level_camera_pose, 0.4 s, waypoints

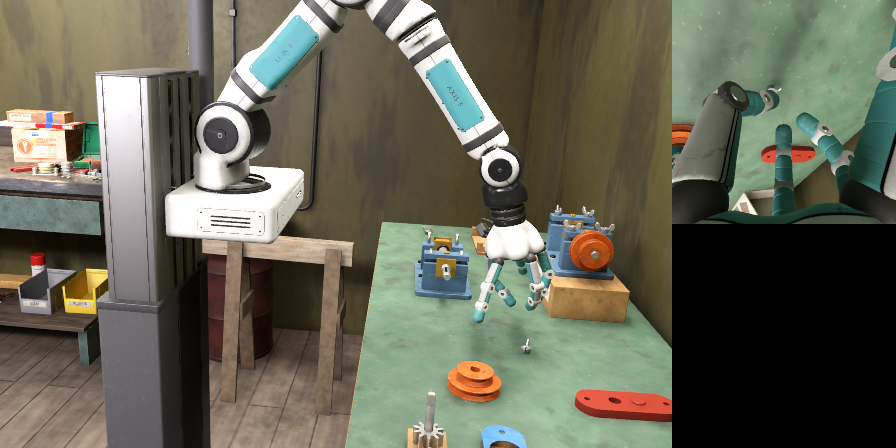R 357 436 1066, 26 97 -5, 79 -24 -57, 27, tips 0 -21 146, 113 -36 129, 12 18 146, -13 17 146, -112 -37 129. Base. Camera 528, 1 28 96, 100 -4 0
R589609516526597495579476443027t500500500i500500500m500500500r500500500l500500500 B500500500

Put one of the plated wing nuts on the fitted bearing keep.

R592615510500600500588500452027i501499500
